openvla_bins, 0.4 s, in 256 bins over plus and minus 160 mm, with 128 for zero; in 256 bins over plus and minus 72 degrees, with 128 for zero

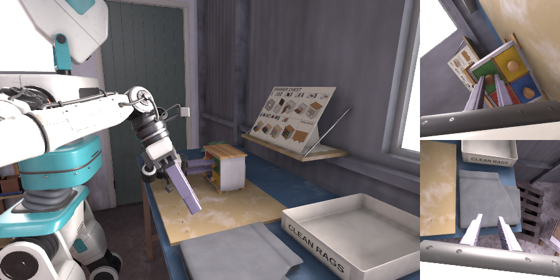R -39 147 555, 47 87 13, 16 6 -99, 40. L 4 107 1023, 93 -8 35, -14 80 58, 25. Base. Camera 448, 0 -98 -22

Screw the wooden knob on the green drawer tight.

128 128 128 128 128 128 80 128 129 128 89 131 114 79 128 128 128
